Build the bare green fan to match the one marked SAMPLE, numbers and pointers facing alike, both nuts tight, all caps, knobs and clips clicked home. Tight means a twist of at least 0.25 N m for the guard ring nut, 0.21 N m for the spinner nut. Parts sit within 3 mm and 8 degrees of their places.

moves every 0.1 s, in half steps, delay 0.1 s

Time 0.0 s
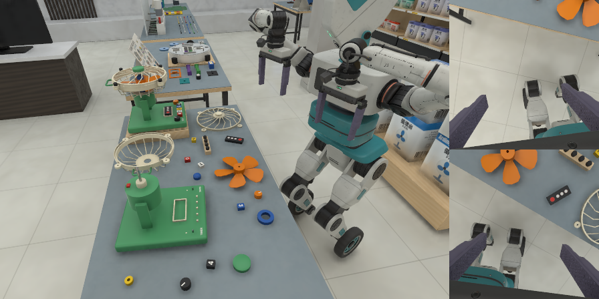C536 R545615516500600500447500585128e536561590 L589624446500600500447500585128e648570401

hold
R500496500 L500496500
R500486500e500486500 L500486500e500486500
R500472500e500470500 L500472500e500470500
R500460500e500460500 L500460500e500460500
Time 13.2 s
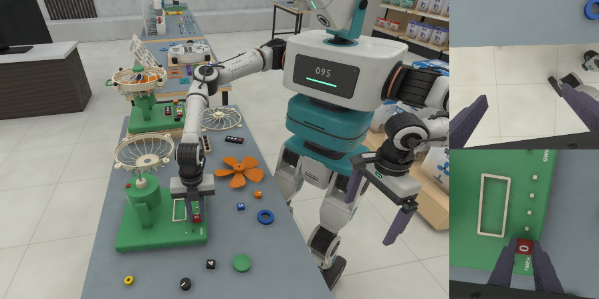C536 R470677394500600500599500510026e480584464 L585639360500600500470500595128e659566350

R500516500
R500520500
hold
hold
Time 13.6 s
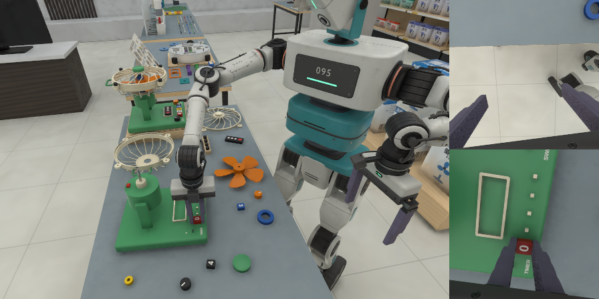C536 R470678394500600500600500510026e480585464 L586638360500600500470500595128e659566350

hold
R500506500
R500496500
R500494500
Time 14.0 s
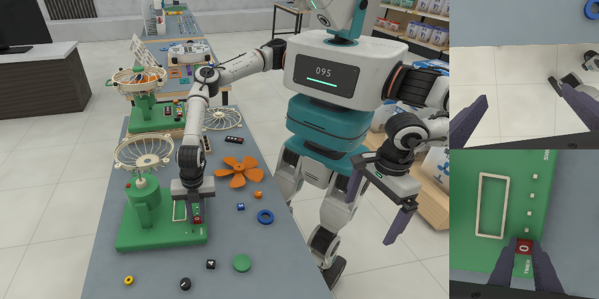C536 R470678394500600500599500510026e480585464 L585639360500600500470500595128e659566350

hold
R500496500
hold
R500498500
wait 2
R500498500500500500510
R500498500500500500509
hold
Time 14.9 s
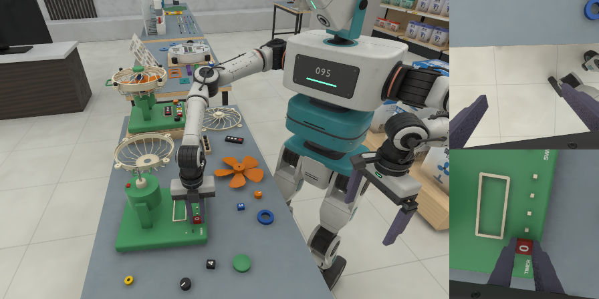C536 R470678394500600500599500510026e480585464 L585639360500600500470500595128e659566350

hold
hold
hold
R500490500
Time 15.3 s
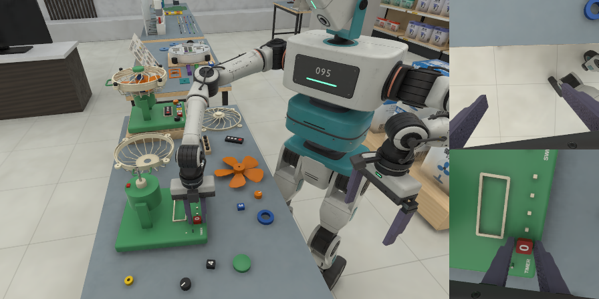C536 R470678394500600500599500510035e480584464 L585639360500600500470500595128e659566350

R500468500
R495452521500506500500
R486450559502514499500
R475462595502524499512
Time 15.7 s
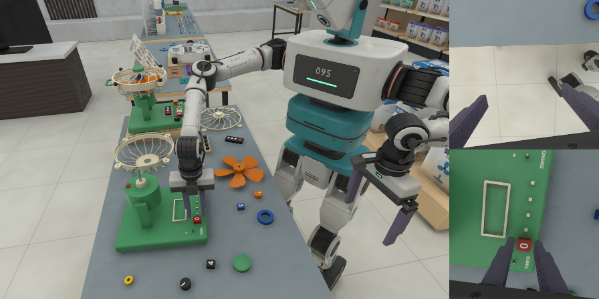C536 R469669400500600500600500505035e475578471 L585639360500600500470500595128e659566350

R472482617500536500500
R471498630500544500500e465472622
R473502633500548497500e476482619
R475500632502548499500e488490625
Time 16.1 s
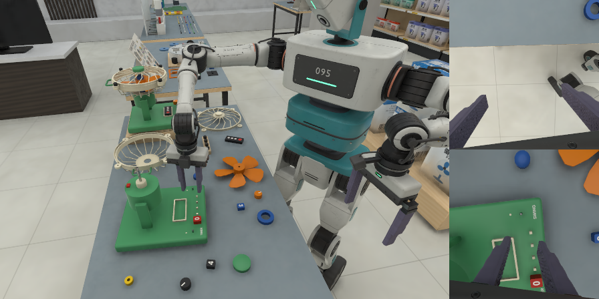C536 R463666427500600499597500474047e467572497 L585639360500600500470500595128e659566350

R476502634502546499500e498494620
R479506634503546498500
R481510633502548499500
R483514633502548499500
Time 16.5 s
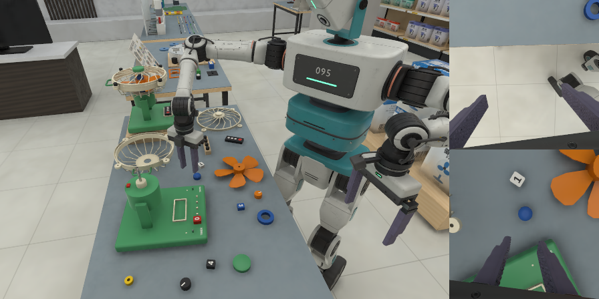C536 R458668456500600499581500442047e469572525 L585639360500600500470500595128e659566350

R486514634502546499500
R488514633503546500500
R489514631503546500500
R492516632502546499500
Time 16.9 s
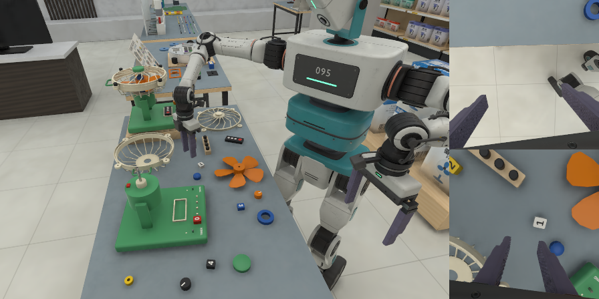C536 R455671485499600499556500417047e481576551 L585639360500600500470500595128e659566350

R492516632502546499500
R492516632502546499500
R497514631501546502500
R499518617501540502500e573512553
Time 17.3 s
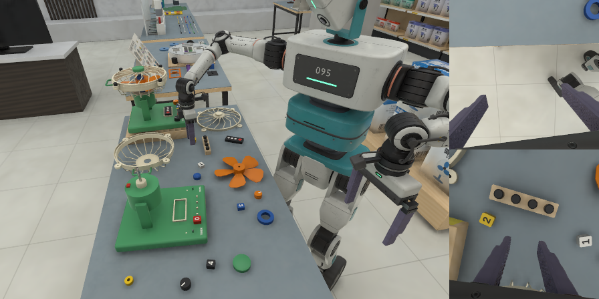C536 R454674514500600499523499403047e499578569 L585639360500600500470500595128e659566350

R499522590502530499500e552512534
R498518556502518499500
R500510524
R499502506
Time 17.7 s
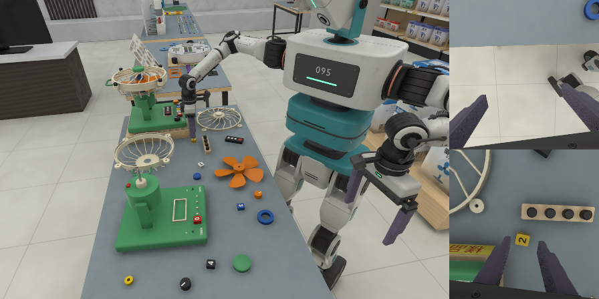C536 R454677528500600500508500400047e506580573 L585639360500600500470500595128e659566350

hold
hold
R499520498500508500500
R497538500500514500500
R498544501
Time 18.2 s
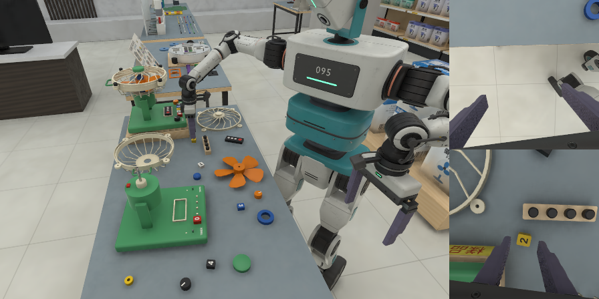C536 R454680528500600500504500400047e504580572 L585639360500600500470500595128e659566350

R500538500e478490487
R500520500e487490492
R500506500
hold
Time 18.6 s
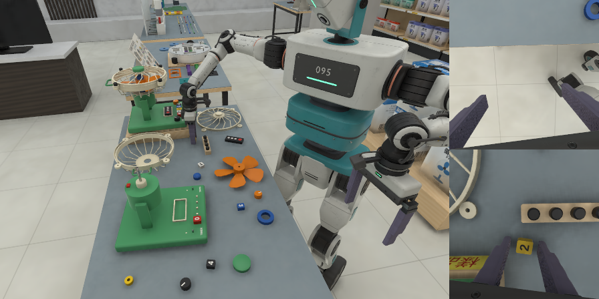C536 R454687528500600500502500400047e501578570 L585639360500600500470500595128e659566350

R500500500500500500460
R500500500500500500460
R500500500500500500460
R500500500500500500464
hold
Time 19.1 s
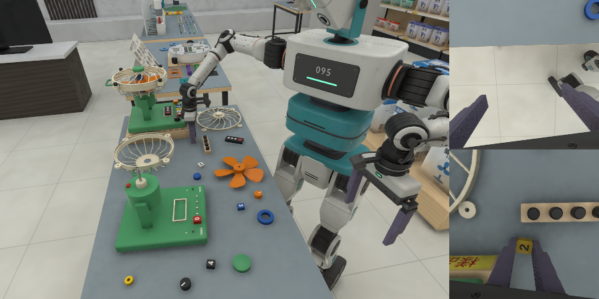C536 R454687528500600500502500400025e501578570 L585639360500600500470500595128e659566350

hold
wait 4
R500476500
R501454492
R503448456500490500500
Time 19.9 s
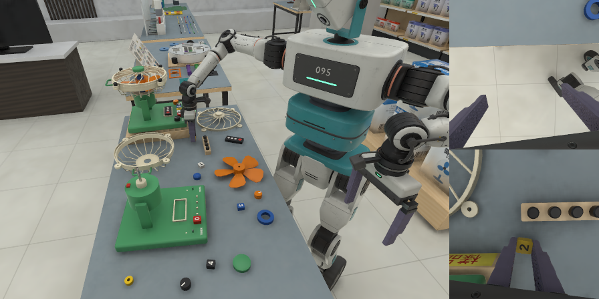C536 R454682527500600500502500400026e503578571 L585639360500600500470500595128e659566350

R501452417500478500500
R502466387502464499500
R505478375500452500500
R507482371500446500500
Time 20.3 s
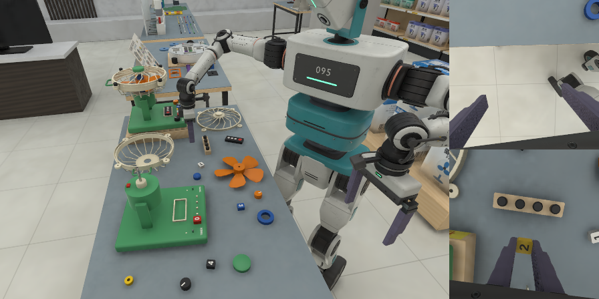C536 R454674505500600500528501404026e492577563 L585639360500600500470500595128e659566350

R508482373499446498500
R510484371499446498500
R511484373497446500500e436488403
R513482372498446501500e443486398
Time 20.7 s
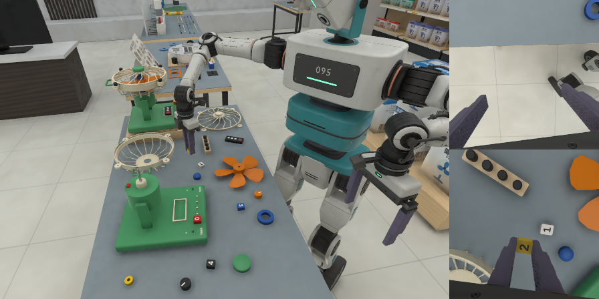C536 R457670476500600501564500424026e476575543 L585639360500600500470500595128e659565350

R514482371498446501500e455486391
R518484373500444500500
R518484373497444500500
R521488373497446500500
